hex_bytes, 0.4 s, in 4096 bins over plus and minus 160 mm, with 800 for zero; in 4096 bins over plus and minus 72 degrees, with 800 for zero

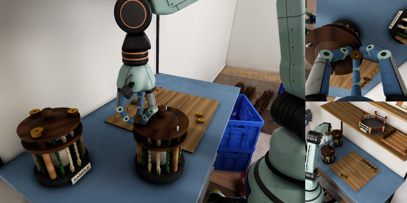R -39 266 415, 0 100 0, -80 0 61, 20, tips 0 -18 146, 16 8 146, -16 10 146. Base. Camera 1258, 0 47 88, 100 0 0

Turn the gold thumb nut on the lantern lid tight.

803808802803801DA7F63800800800800800800800800800800800800
